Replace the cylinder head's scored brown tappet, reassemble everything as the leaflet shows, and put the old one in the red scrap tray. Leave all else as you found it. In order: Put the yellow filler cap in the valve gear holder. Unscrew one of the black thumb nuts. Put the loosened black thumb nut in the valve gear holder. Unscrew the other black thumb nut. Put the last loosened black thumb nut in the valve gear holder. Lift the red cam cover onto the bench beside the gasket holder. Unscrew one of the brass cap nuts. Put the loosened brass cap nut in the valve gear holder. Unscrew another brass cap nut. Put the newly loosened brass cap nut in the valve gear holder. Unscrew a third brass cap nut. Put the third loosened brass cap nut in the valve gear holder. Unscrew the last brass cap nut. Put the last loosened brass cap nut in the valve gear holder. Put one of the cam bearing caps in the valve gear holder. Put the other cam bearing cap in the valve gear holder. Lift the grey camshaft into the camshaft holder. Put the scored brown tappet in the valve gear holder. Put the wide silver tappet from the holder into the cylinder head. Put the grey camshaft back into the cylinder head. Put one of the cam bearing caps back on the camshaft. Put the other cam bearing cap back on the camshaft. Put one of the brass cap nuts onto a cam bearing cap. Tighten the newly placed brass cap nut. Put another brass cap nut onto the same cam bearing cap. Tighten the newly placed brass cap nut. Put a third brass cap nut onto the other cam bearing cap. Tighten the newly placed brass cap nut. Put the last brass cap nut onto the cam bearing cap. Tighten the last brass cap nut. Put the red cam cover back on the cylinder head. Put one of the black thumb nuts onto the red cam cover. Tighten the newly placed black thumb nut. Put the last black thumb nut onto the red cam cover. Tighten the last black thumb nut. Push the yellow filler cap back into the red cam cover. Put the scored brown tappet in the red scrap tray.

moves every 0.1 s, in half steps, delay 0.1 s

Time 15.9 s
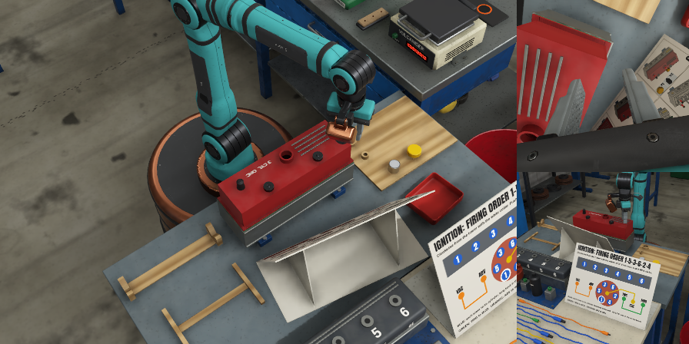C554 R527829509500600500590500456041

R423490471498544501500
R435500475498544501500
R449512480498542501500
R461520485498540501500
R478526491499532501500
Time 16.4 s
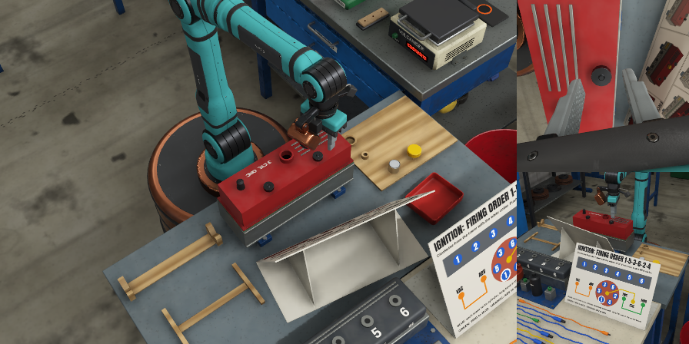C554 R513828503500600500572500430041

R489526498500522500500
R497516500500512500500
hold
hold
hold
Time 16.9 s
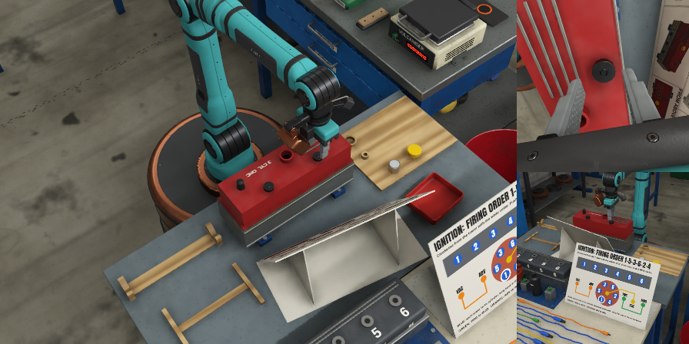C554 R510833502500600500559500419041

hold
hold
hold
R500500503
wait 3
R499510502
R500522500
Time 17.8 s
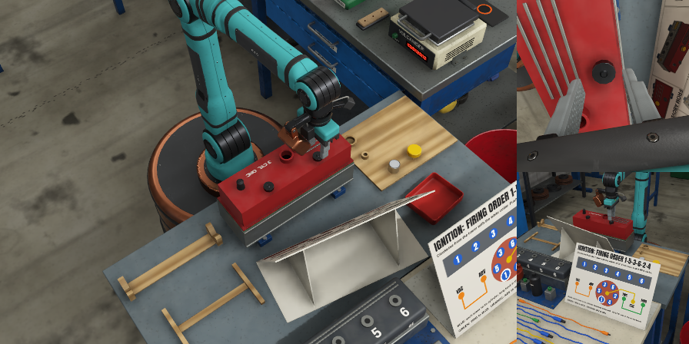C554 R510833502500600500559500419041

R500534500
R500536500
R499528502
R499516502
R499506502
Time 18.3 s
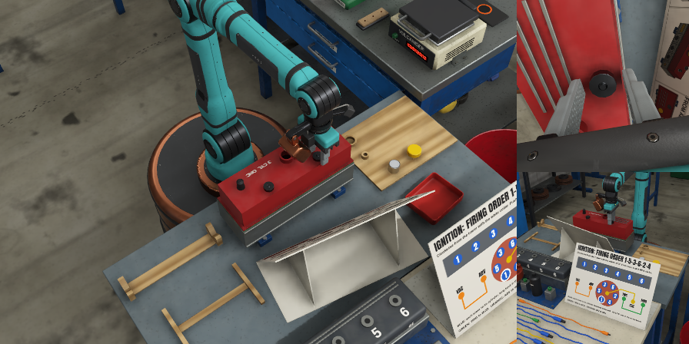C554 R511840502500600500559500419041

hold
hold
R499498502500500500460
hold
hold
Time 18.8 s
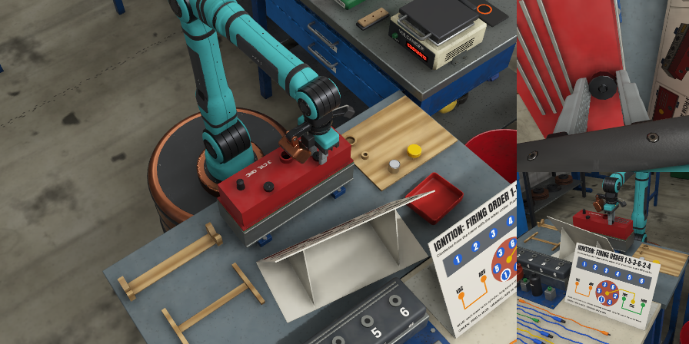C554 R511841502500600500559500419027

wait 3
R499498502500456500500
R499498502500410500500
R499498502500378500500
R498498501500374500500
R498498501500372500500
